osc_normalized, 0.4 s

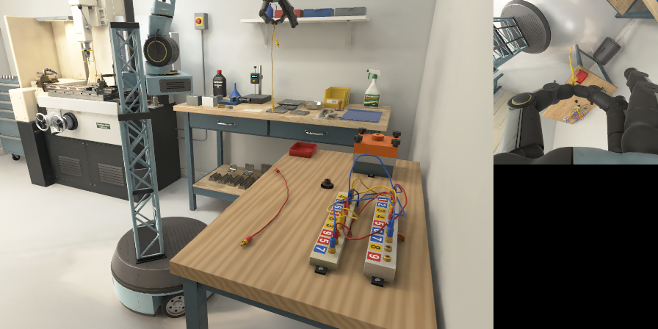R 604 -77 1435, 0 -18 -98, 97 -26 5, 0, tips 0 -15 158, 30 95 177, 0 5 162, -30 94 177. Base. Camera -144 -1671 1350, 33 88 -35, 94 -35 0

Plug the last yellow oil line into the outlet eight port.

[-0.014, -0.084, -0.004, 0.001, 0.000, -0.038, 1.00, 0.000, 0.000, 0.000, 0.000, 0.000, 0.000, 0.000, 0.000, 0.000, 0.000, 0.000, 0.000, 0.000, 0.000, 0.044]
